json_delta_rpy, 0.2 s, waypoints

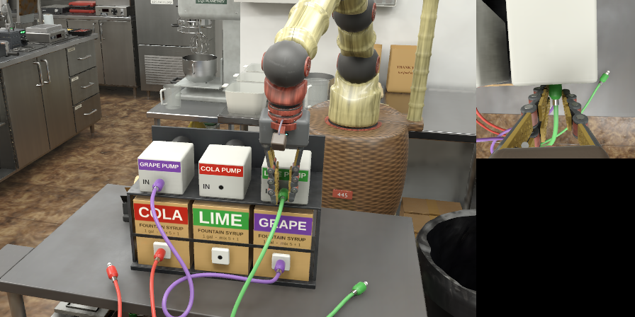R 735 -81 240, -18 -2 -98, -13 99 0, 20. Base. Camera 1663 103 697, -89 -27 -38, -29 96 0

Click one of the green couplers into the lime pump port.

{"arm": {"position": {"x": -16.0, "y": -0.9, "z": -4.4}, "rotation": {"roll": -0.4, "pitch": 2.9, "yaw": -0.6}, "grip": 0.00}, "base": {"forward": -0.1, "left": 0.0, "turn_left": 0.0}}
